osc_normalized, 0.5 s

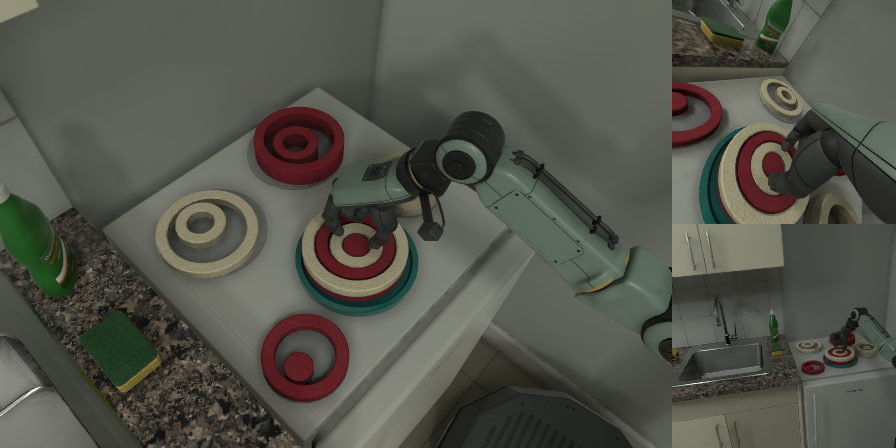R 588 72 931, 0 0 -100, 97 25 0, 25, tips 20 26 149, 20 87 150, 8 52 90, -13 49 80. Base. Camera 358 485 1614, 32 -49 -81, -81 -59 3

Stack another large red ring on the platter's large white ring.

[0.324, -0.319, 0.085, 0.006, -0.037, -0.039, 0.78, 0.001, 0.021, -0.003, 0.003, -0.028, -0.002, -0.003, -0.002, -0.006, 0.000, 0.000, 0.000, 0.000, 0.000, 0.000]
